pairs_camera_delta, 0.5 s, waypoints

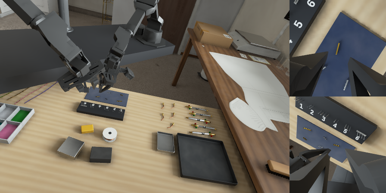R -209 -32 636, -5 41 91, -82 50 -27, 22. L -203 -36 781, -46 72 52, -24 -66 71, 28. Camera 558, 21 -75 -63

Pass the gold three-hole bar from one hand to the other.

R: position x=+0 y=+0 z=+0 | L: position x=-9 y=+29 z=+23 rotation rx=+0.3 ry=-0.3 rz=+0.0 grip=-13
